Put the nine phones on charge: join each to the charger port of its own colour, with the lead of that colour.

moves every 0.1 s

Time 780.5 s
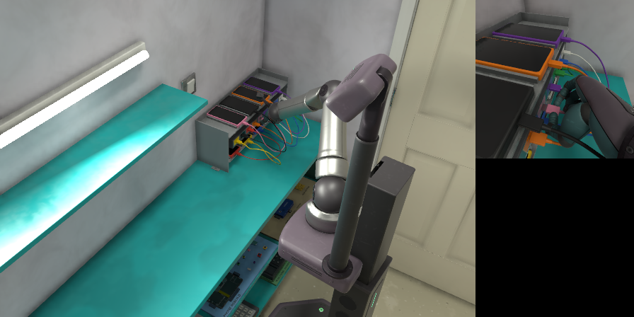C540 R534809688455583532557499582004t517533607i518560608m507544567r490542560l478540554e584713591

R497499500
hold
Rt501503499m500500501r500499500
Ri501495498
R498499499t501504498m500500499r500500499l500500499
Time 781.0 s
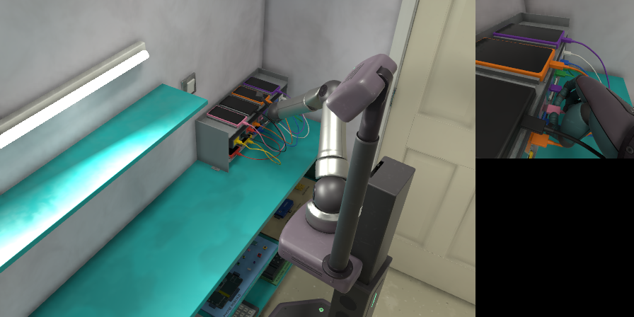C540 R534809689455583532557499582004t517533606i518560608m507544567r490541560l478540554e584713591

Ri501494497m500500498r500501498l500501498
Rt501505498m500500497
Ri501493497r499501498l500501498
R498499499499500500500t502513494i503487493r499500499l501500500
R497499499498501501500t504522487i505479485m500500501
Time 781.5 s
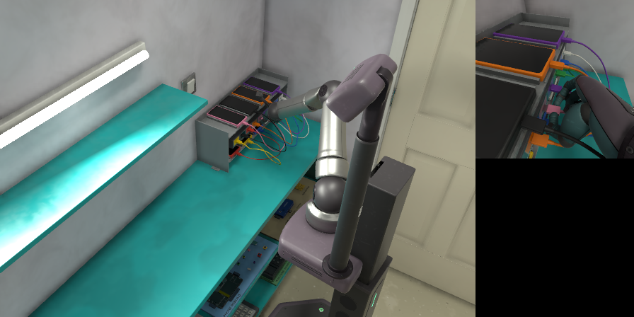C540 R534809689455583532557499582004t517533606i519560608m507544564r490542557l478541552e584713591

R495499500498501502500t505528480i506473478m500501500
R493499500498501501500m500501499r500501499l500500499
R491499501499501501500t506528480
R489499501499502500500m500500499l500501499
R489499501m500500499r500500499
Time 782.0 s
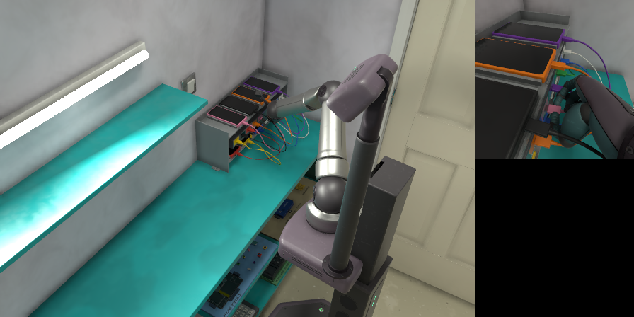C540 R533809689455584531559502581004t515534606i518561609m507545564r490543557l478541551e583714592

hold
R491500500
hold
hold
hold
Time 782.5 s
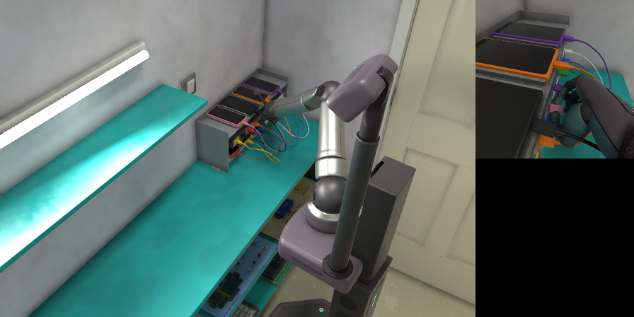C540 R532809689455584532560502580003t515535605i518561609m507545563r490543556l478542551e582714592

R494500499502501503500
R494500499503503504500
R492500499503504504500
R490500500
hold
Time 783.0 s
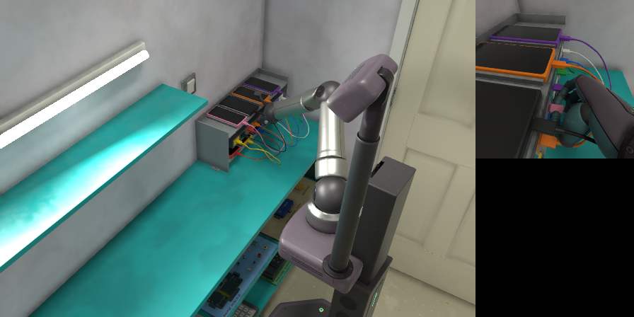C540 R531809689454581536563502577003t515536605i518562609m507545563r490543556l478542551e581714592

hold
hold
R495499501498497502500t506523485i507472479m500500501
R499498501497495503500t505513494i504483489m500499505r500500503l500500502
R500498501497495503500t503499501i501497496m500498508r500497505l501497505
Rt503494503i500503498m500500506r500498505l501497507
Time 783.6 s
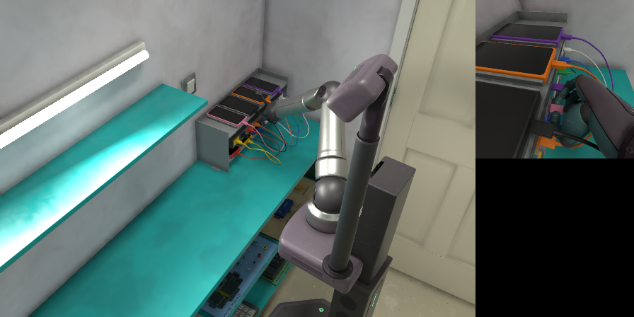C540 R532809689451581532561505579003t515535605i518561609m507544568r490542559l478541553e583714592

Rt503493503m499500506r500499504
Rt502494501i500503500r500500503l500500504
Rt500498499r500500502
R501499498i500500501m500500501r500500502
R505497496r500500502
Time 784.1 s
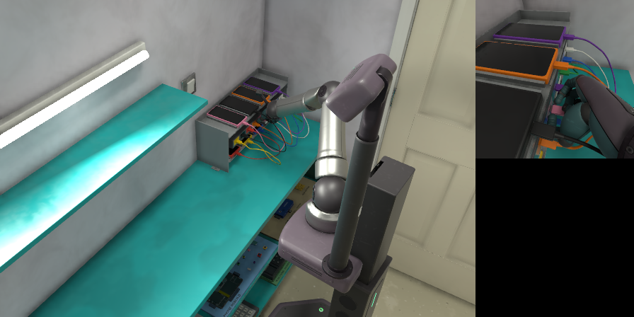C540 R531809690450581531560506580010t519529606i518565608m506544574r490541564l478539560e583714592

R511495493t499500500
R517496489t499500500
R520497488
R516499490
hold
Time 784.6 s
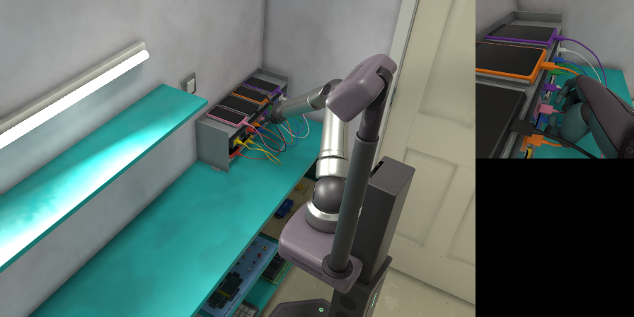C540 R537808687450581531560506580010t518529606i518565608m506544574r490540566l478539560e587711590

hold
hold
R500499498
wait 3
R498503500503497498500
R497507501505495496500t500505500i500494499
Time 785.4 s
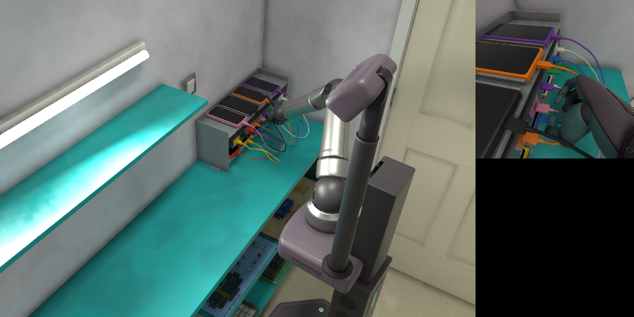C540 R537808686450581531559506580010t518529606i518565608m506544574r490540566l478539560e587711589

R497507501
R498504500503497498500i501495500
Rt500502500i500497500
R500499499501500500500i500498500
Rt500502500
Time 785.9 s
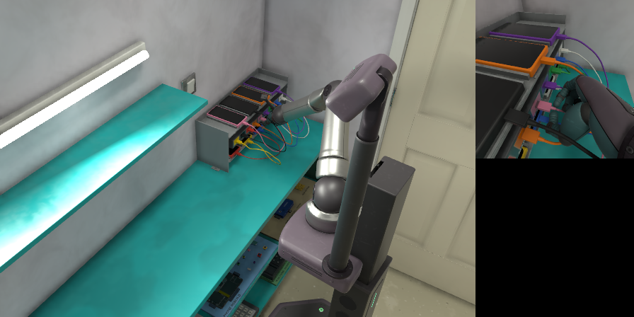C540 R537810687451581532556500583002t518534606i518558608m506544574r490540566l478539560e587713591

Rt500500499i500497499
Rt501508495i502490495m500500498r500500498l501500498
R499499499t501503498i501496498m501500500r500499500l501500499
R496499500t501509496i501492496m500500498r500500498l500500498
R491499502t500499502i499504502m500500502r500500502l500500501
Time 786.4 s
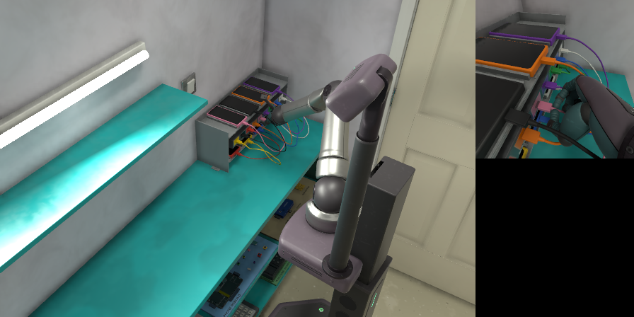C540 R536810687451581533556500583000t518538604i519554606m507543573r490540565l479539558e587713591

R488498504t500498503i499505503
R484498505t500498503i499505502r500500502
R480497505i499504502
R477498504t502497503
R478498504t503497503
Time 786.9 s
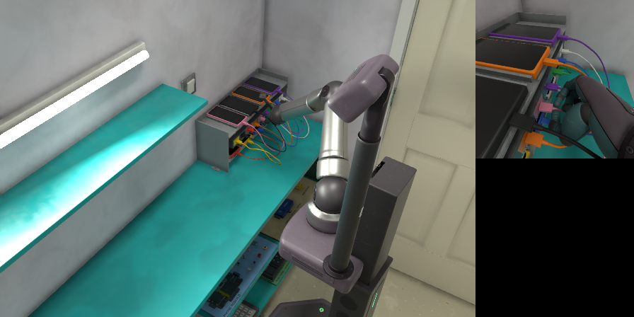C540 R536810688452581533557500582000t515538605i518558607m506543575r490540566l479539560e585714591

R477498505t503499502
Rt503503499i501496499m500500498r500500498l500500499
Rt504508496i502492497m500500497r500500497l501500497
Rt504513493i502488495m500500497r500500497
Rt505515492i503486494m500500498r500500498
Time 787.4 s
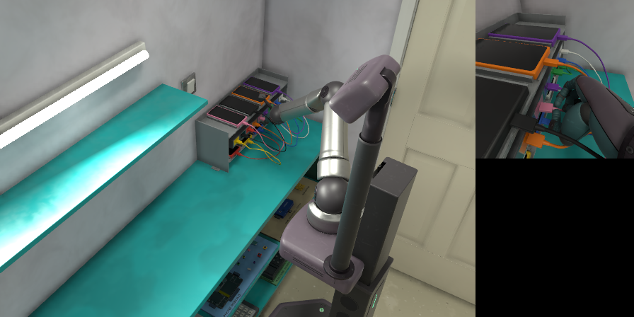C540 R535810688453581534558500581000t515539604i519558605m507544572r490540564l479539557e584714592

R479498503t504510495i502490497e496504503
R481497502t503499500i500499501m500500502r500500502l500500502
R482497502496497502500t503491502i499506503
R485496502494497504500t503489504i499507504r500500502
R497495497497497502500t503488505i498508505m499500502r500500502l500500501
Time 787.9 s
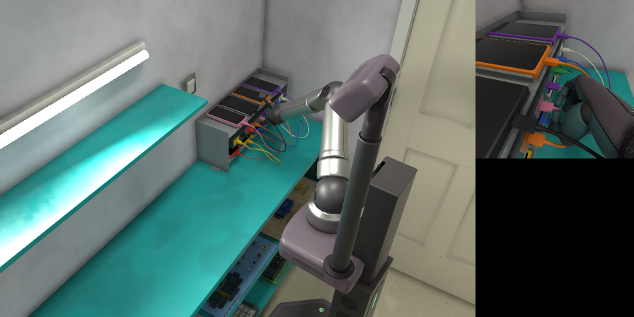C540 R535810688451581532558503581000t515536604i519559604m507544573r490540565l479539559e585714592

R508495492503497499500t504489504i498508506r500500501l500500501
R512498490t508491504i499502501m500500501
Rt504496501i500499499
R507498495t501499500
Rt499503499
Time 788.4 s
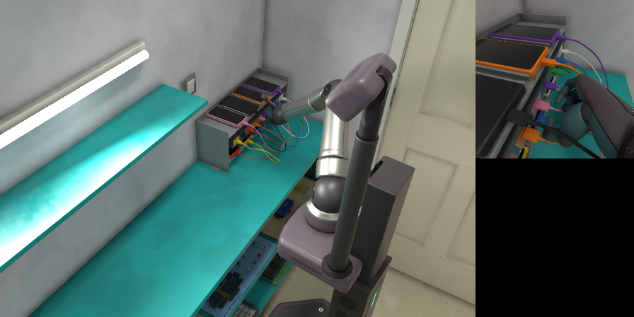C540 R537809686451581532556501583014t519526607i517565608m506543574r490540566l479539560e587712590

Rt498504499i500499500
hold
R500499499
hold
R501499499
R501499499
hold
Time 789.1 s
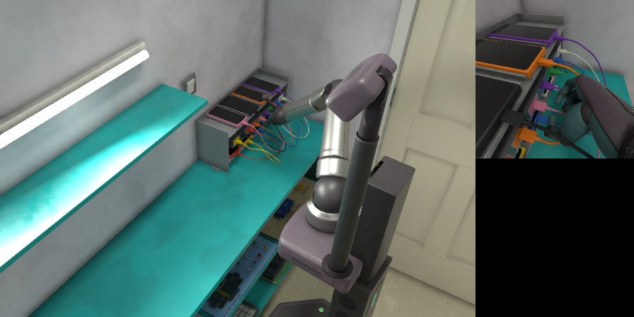C540 R538809686451581532556501583009t517530606i517564608m506543574r490540566l479539560e588711590

hold
R509490493500499499500
R518481487499499497500
R525472482499498496500
R527468480498498496500
R527462480
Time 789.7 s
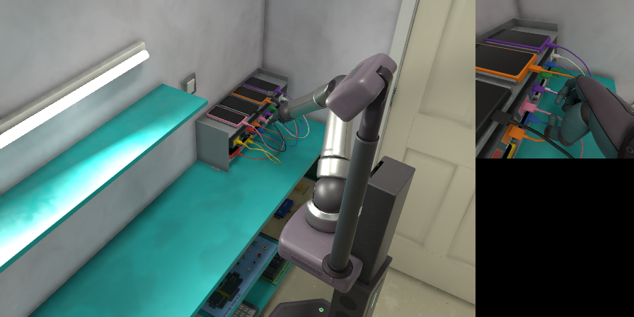C540 R544802682453583531554500584009t517530606i517564608m506543574r490540566l479539560e590703584

R527456480498498498500e502460465
R526450479e502460460
R525446479499499499500t499493500i499507500e505462458
R526446478t498484505i498518506e512467457
R529448476499501499500t498480513i497525516e520471456
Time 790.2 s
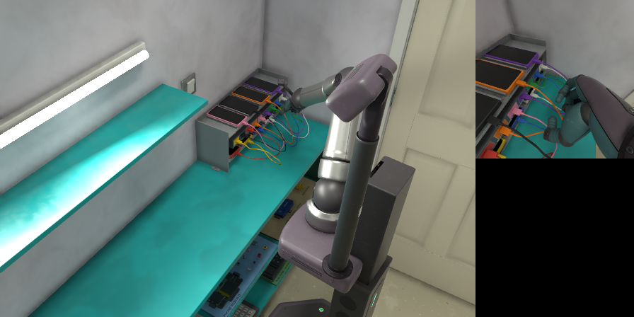C540 R554783674454584529553500585021t516522608i516572610m506544574r490540566l479539560e591688569

R533452473499502498500t499478516i499519515
R536454470499503498500t501484512
R539457468499504498500t500492505i500504502
R541459467499504498500t499497501
R542461466499505498500
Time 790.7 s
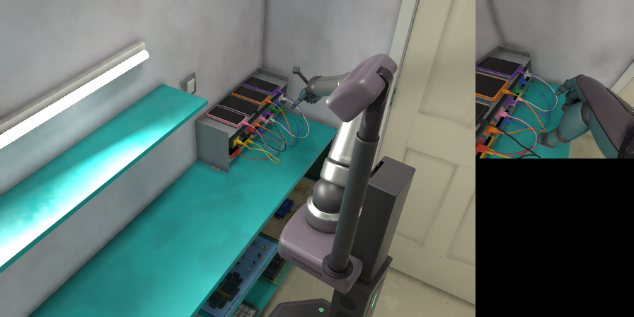C540 R569765663458586530557500582054t515500625i515594625m506544574r490540566l479539560e599678550

R539463468499504499500
R528474476499503499500
hold
R505495495
hold
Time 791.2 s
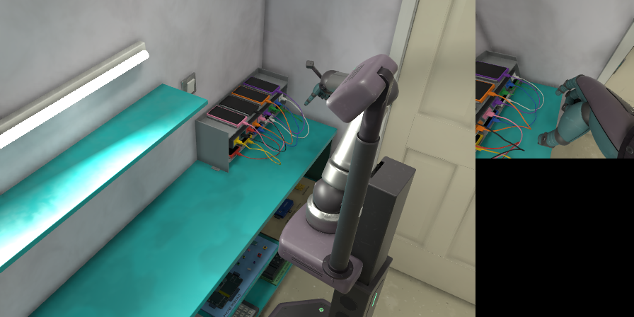C540 R579756654460586531560500580055t515499624i515595625m506544574r490540566l479539560e601674537

hold
hold
hold
hold
hold
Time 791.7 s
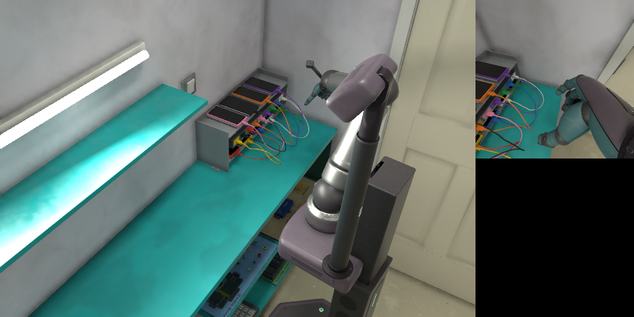C540 R579756654460586530560500580055t515499624i515595625m506544574r490540566l479539560e602674536

hold
hold
hold
hold
hold
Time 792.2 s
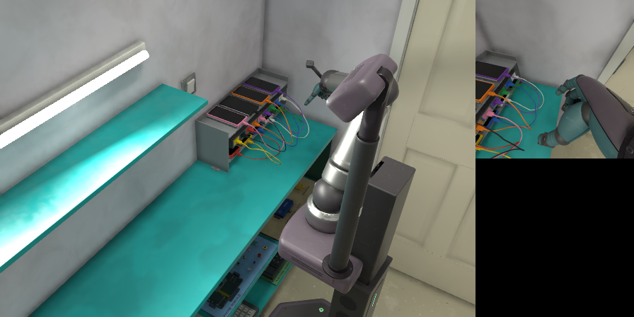C540 R579756654460586530560500580055t515499624i515595625m506544574r490540566l479539560e602674536

done
